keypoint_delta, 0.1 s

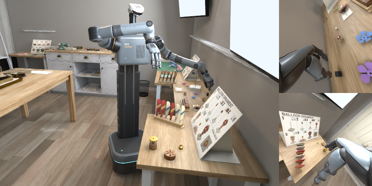R 107 247 1239, 0 100 0, 28 0 -96, 96, tips 17 -13 122, 29 106 123, 6 107 125, -18 107 121. L 654 546 1696, 32 94 12, -26 -4 97, 22, tips 17 -19 124, 26 -73 125, 6 -43 75, -13 -40 66. Base. Camera 632, 1 34 94, 100 -2 0

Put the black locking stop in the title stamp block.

R500500500 L509517523512499489503498497t500500500i500499500m500500499r500500500 B500500500
